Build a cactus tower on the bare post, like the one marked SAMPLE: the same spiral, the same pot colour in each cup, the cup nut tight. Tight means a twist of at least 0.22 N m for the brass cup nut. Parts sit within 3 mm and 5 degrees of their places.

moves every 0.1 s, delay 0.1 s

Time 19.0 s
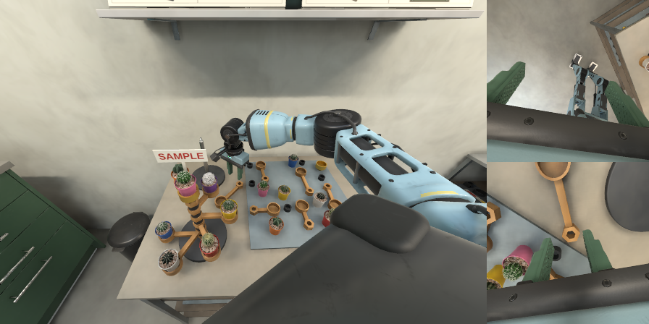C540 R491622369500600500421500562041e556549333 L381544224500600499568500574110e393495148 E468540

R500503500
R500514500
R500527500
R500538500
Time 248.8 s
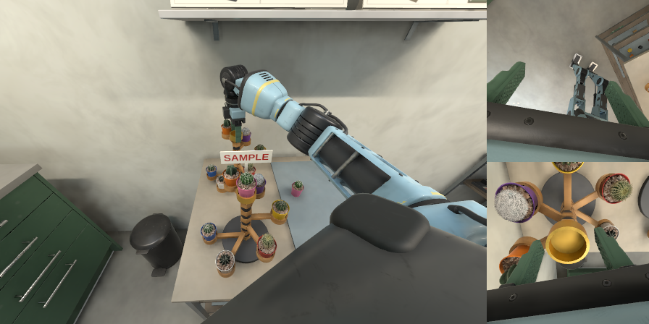C540 R492586389500600500525500403070e541548332 L381544224500600499568500574110e393495149 E468540

R500500500
R500501500500500500470
hold
R500500500
hold
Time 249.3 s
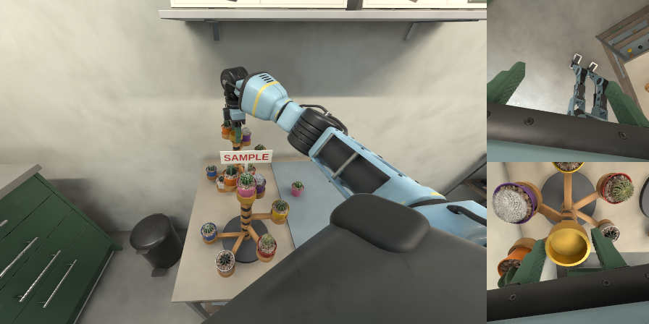C540 R492587389500600500525500403052e541548332 L381544224500600499568500574110e393495149 E468540

hold
hold
R500499500500504500500
R500499500500508500500
R500499500500512500500
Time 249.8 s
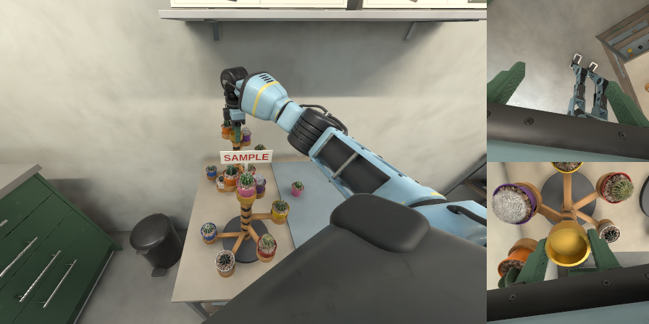C540 R492587389500600500523500403052e541548332 L381544224500600499568500574110e393495149 E468540

R500499500500516500500
R500499500500517500500
R500500500500517500500
R500500500500514500500
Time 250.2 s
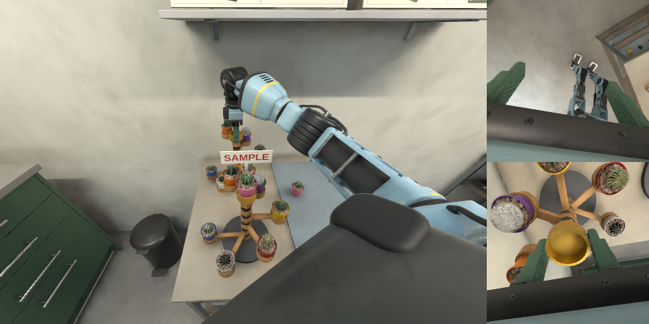C540 R492587389500600500501500400052e541548332 L381544224500600499568500574110e393495149 E468540

R501500500500512500500
hold
hold
hold
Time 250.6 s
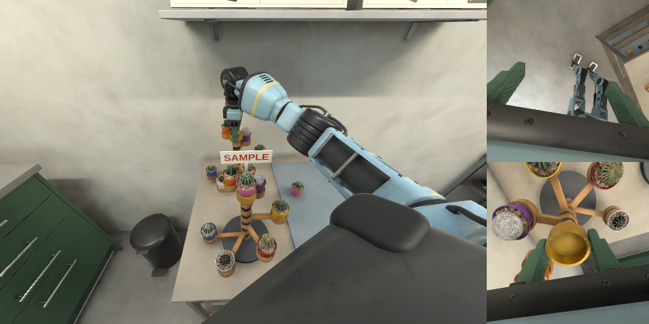C540 R492587389500600500492500400053e541548332 L381544224500600499568500574110e393495149 E468540

R500500500500506500500
R500500500500511500500
hold
R499500500500505500500
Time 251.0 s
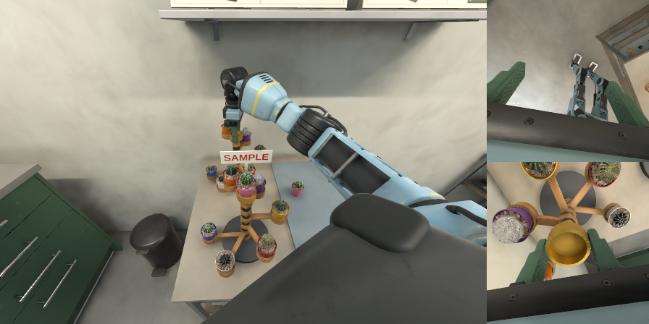C540 R492587389500600500484500401053e541548332 L381544224500600499568500574110e393495149 E468540

hold
hold
R500500500500502500512
hold
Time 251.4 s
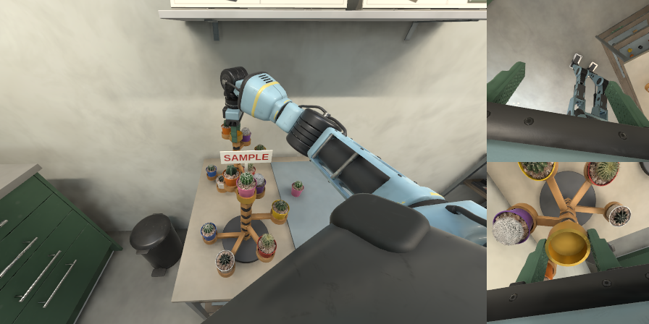C540 R492587389500600500483500402053e541548332 L381544224500600499568500574110e392495149 E468540

hold
hold
hold
hold
R501486500500499501500
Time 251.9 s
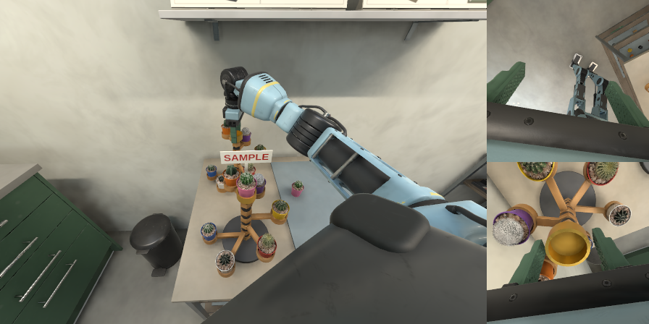C540 R492587389500600500481500402065e541548332 L381544224500600499568500574110e393495149 E468540

R504476499500498502500
R516481496501495505500e526505504
R530497493501492508500
R542508492501489512500
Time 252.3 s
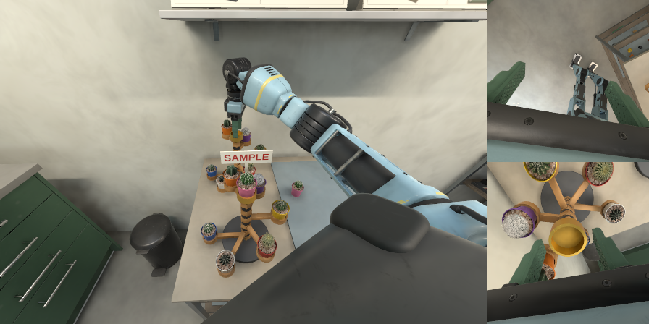C540 R497580388495600501486500401065e552550333 L381544224500600499568500574110e393495149 E468540

R547514489501487514500
R551520487500485515500
R551522486499485516500
R550523486498485516503
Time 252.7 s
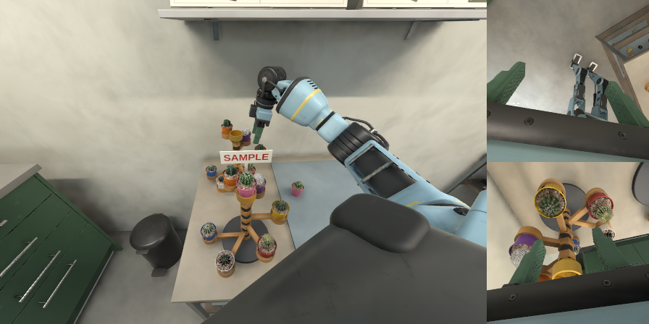C540 R516586383475597499506500400065e581561328 L381544224500600500568500574110e393495148 E468540

R549526486497486515500
R548528486496486514500
R547530486496487514500
R546532487496487513500
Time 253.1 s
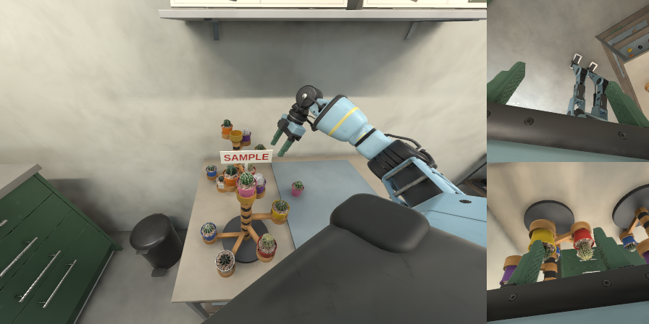C540 R535596377458590489524500403068e598564320 L381544224500600500568500574110e392495149 E468540

R545533487495487512500
R544532487495487512500
R543532487495488512500
R537528489495490510500
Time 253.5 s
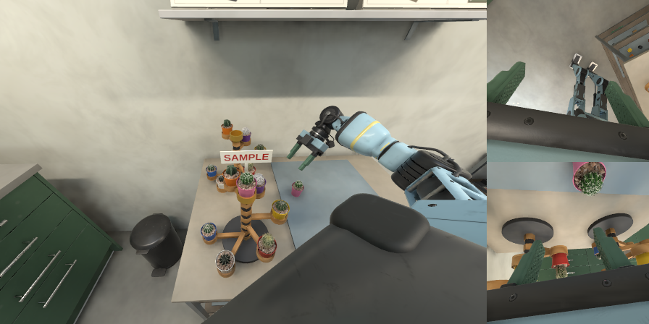C540 R557611371444578472544500410068e608567312 L381544224500600500568500574110e393495149 E468540

R528522491496492507500
R518514494497494504500
hold
hold
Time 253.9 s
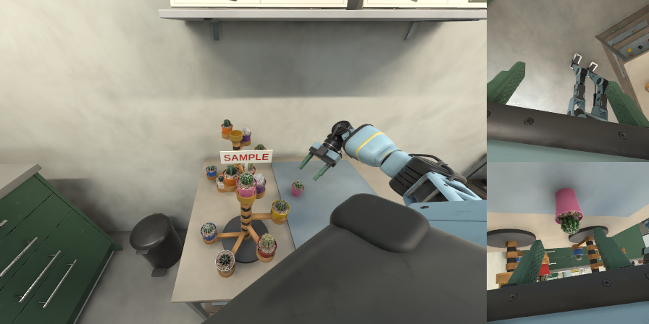C540 R567619368440570462553500415068e606570312 L381544224500600500568500574110e393495148 E468540

hold
hold
R492508495
R483517489
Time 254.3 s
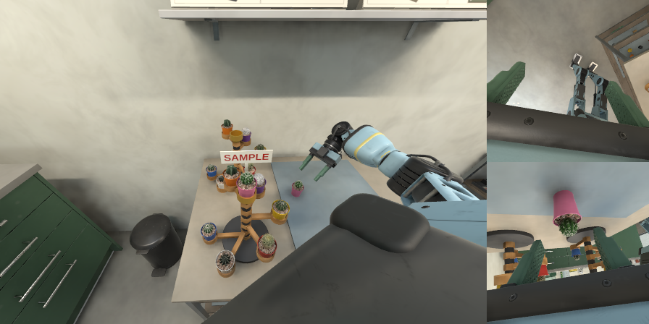C540 R567619368440571462553500415068e606570312 L381544224500600499568500574110e393495149 E468540

R477524484
R477527485
R484527489
R492524495
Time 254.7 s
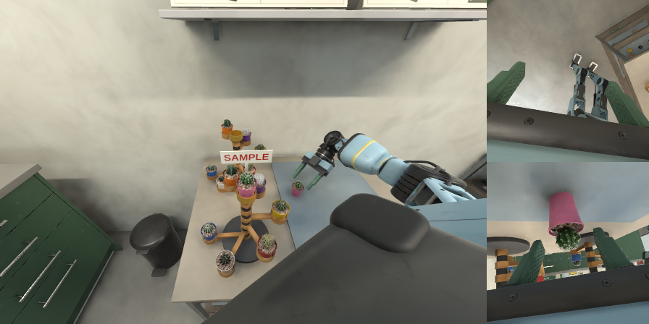C540 R559628362440571462554500416068e608573310 L381544224500600499568500574110e393495149 E468540

R497515498
hold
hold
R500500500500500500470
